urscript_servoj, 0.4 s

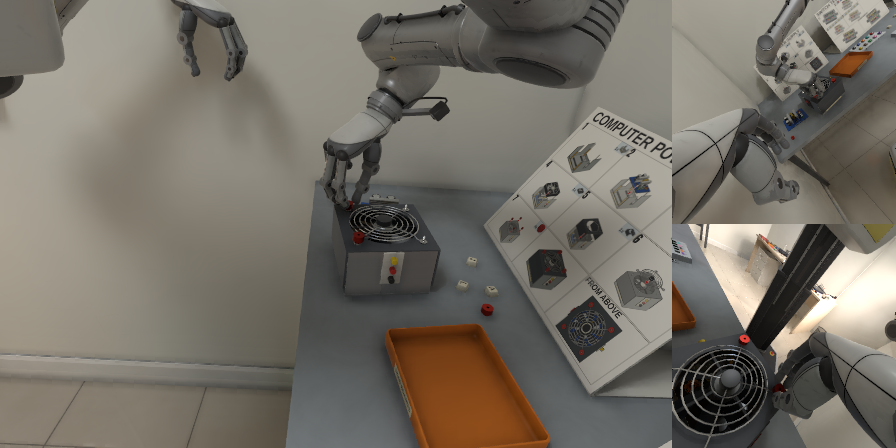R joints 62 29 -73 82 107 -88 -102, 530 -67 112, -4 0 -100, -95 30 4, 13, tips 16 35 134, 25 64 135, 7 64 136, -11 46 60. L joints 15 39 -4 133 65 -94 -9, 502 257 270, 0 -1 -100, -56 83 0, 49, tips 13 -18 134, 25 -84 135, 6 -84 135, -11 -84 131. Torso joints 849. Base. Camera -1 -447 438, 69 52 -50, 63 -77 7
servoj([1.0840, 0.5134, -1.2723, 1.4332, 1.8725, -1.5343, -1.7889]) # right
rq_move(223) # right
set_thumb([0.016, 0.035, 0.134]) # right
set_index([0.025, 0.064, 0.135]) # right
set_middle([0.007, 0.064, 0.136]) # right
set_ring([-0.011, 0.046, 0.060]) # right
servoj([0.2537, 0.6890, -0.0719, 2.3298, 1.1337, -1.6408, -0.1604]) # left
rq_move(134) # left
set_thumb([0.013, -0.018, 0.134]) # left
set_index([0.025, -0.084, 0.135]) # left
set_middle([0.006, -0.084, 0.135]) # left
set_ring([-0.011, -0.084, 0.131]) # left
set_torso([0.849])
set_base([0.000, 0.000, 0.0000])

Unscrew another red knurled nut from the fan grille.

servoj([0.9405, 0.7438, -1.2290, 1.7407, 1.7200, -0.9863, -1.0333]) # right
rq_move(198) # right
set_thumb([0.016, 0.032, 0.134]) # right
set_index([0.025, 0.069, 0.135]) # right
set_middle([0.007, 0.071, 0.135]) # right
set_ring([-0.011, 0.045, 0.066]) # right
servoj([0.2527, 0.6894, -0.0715, 2.3291, 1.1335, -1.6403, -0.1619]) # left
rq_move(133) # left
set_middle([0.007, -0.084, 0.135]) # left
set_base([0.000, 0.000, 0.0003])
